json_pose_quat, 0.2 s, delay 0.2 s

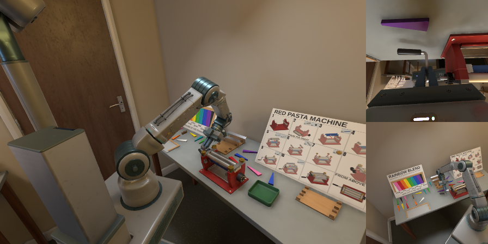R 458 -132 860, -66 41 -63, -48 -87 -5, 7. Base. Camera -308 -415 1371, 82 42 -38, 40 -91 -13
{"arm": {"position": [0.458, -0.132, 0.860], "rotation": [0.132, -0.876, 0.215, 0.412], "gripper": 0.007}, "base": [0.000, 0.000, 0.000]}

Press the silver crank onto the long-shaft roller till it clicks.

{"arm": {"position": [0.455, -0.140, 0.851], "rotation": [0.133, -0.876, 0.215, 0.411], "gripper": 0.000}}
